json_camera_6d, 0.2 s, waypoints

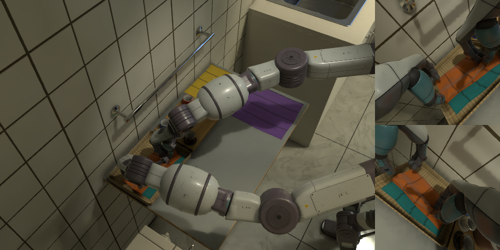R -82 123 1481, 21 68 71, -88 -18 44, 0, tips 21 51 152, 29 69 154, 6 66 153. L -204 207 1387, 3 63 78, 64 58 -49, 50, tips 21 -22 154, 30 -92 154, 6 -93 155. Base. Camera 1278, -2 -63 -78
{"right": {"position": [-0.082, 0.123, 1.481], "rotation": [-0.426, 0.715, -0.555, -0.879, -0.182, 0.440], "gripper": 0.000, "thumb": [0.021, 0.051, 0.152], "index": [0.029, 0.069, 0.154], "middle": [0.006, 0.066, 0.153]}, "left": {"position": [-0.204, 0.207, 1.387], "rotation": [0.764, -0.515, 0.389, 0.644, 0.584, -0.494], "gripper": 0.050, "thumb": [0.021, -0.022, 0.154], "index": [0.030, -0.092, 0.154], "middle": [0.006, -0.093, 0.155]}, "base": [0.000, 0.000, 0.000]}

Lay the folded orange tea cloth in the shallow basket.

{"right": {"position": [-0.081, 0.127, 1.484], "rotation": [-0.425, 0.715, -0.555, -0.879, -0.182, 0.440], "gripper": 0.000, "thumb": [0.022, 0.055, 0.151], "index": [0.029, 0.064, 0.152], "middle": [0.006, 0.066, 0.153]}, "left": {"position": [-0.204, 0.207, 1.387], "rotation": [0.764, -0.515, 0.389, 0.644, 0.584, -0.494], "gripper": 0.050, "thumb": [0.022, -0.022, 0.154], "index": [0.030, -0.092, 0.154], "middle": [0.006, -0.093, 0.155]}, "base": [0.000, 0.000, 0.000]}
